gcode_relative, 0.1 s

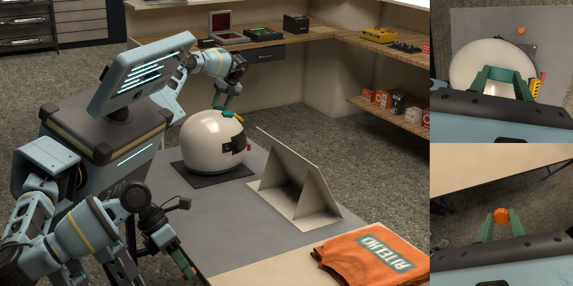R 536 -315 365, 61 6 -79, 63 -65 43, 30. L -10 821 289, -36 -11 -93, 60 73 -32, 47. Base. Camera 1070 -1137 1139, -45 79 -42, 87 49 0

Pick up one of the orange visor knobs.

T1 G91 G1 X0.0 Y0.0 Z0.0 A0.0 B0.0 C0.0 S17.1
T2 G91 G1 X-0.1 Y-0.1 Z-1.2 A0.0 B0.0 C0.0 S33.1
